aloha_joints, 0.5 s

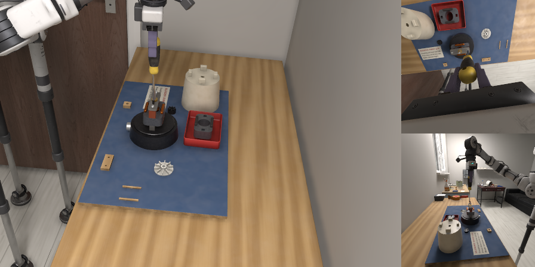R joints 59 109 -64 103 -64 109 -151, 665 -19 324, 0 0 -100, 42 -91 0, 32. Torso joints 601. Base. Camera 1123 -900 827, -26 75 -61, 92 38 8
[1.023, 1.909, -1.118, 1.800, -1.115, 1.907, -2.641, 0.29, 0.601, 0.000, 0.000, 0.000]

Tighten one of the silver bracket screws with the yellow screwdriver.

[1.053, 1.942, -1.165, 1.826, -1.096, 1.841, -2.336, 0.20, 0.602, 0.000, 0.000, 0.000]
